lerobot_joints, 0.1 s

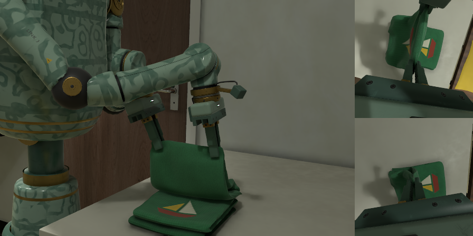R joints 36 -11 -33 74 144 120 -5, 495 8 954, 19 5 -98, -1 -100 -5, 8. L joints 10 -3 -49 112 33 -133 91, 349 8 955, 40 5 -92, 0 -100 -6, 8. Torso joints 456. Base. Camera 748 -854 1165, -37 92 -15, 92 38 3
{"right_j1.pos": 36.0, "right_j2.pos": -11.0, "right_j3.pos": -33.1, "right_j4.pos": 74.4, "right_j5.pos": 144.5, "right_j6.pos": 120.2, "right_j7.pos": -4.8, "right_grip.pos": 7, "left_j1.pos": 10.5, "left_j2.pos": -3.3, "left_j3.pos": -49.0, "left_j4.pos": 111.5, "left_j5.pos": 32.7, "left_j6.pos": -133.3, "left_j7.pos": 91.5, "left_grip.pos": 7, "t1.pos": 455.8, "forward.pos": 0.0, "left.pos": 0.0, "turn_left.pos": 0.0}

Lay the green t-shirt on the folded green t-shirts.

{"right_j1.pos": 34.6, "right_j2.pos": -10.2, "right_j3.pos": -31.7, "right_j4.pos": 75.1, "right_j5.pos": 145.4, "right_j6.pos": 118.3, "right_j7.pos": -5.2, "right_grip.pos": 7, "left_j1.pos": 11.2, "left_j2.pos": -2.9, "left_j3.pos": -51.5, "left_j4.pos": 109.4, "left_j5.pos": 30.4, "left_j6.pos": -130.2, "left_j7.pos": 92.4, "left_grip.pos": 7, "t1.pos": 455.8, "forward.pos": 0.0, "left.pos": 0.0, "turn_left.pos": 0.0}
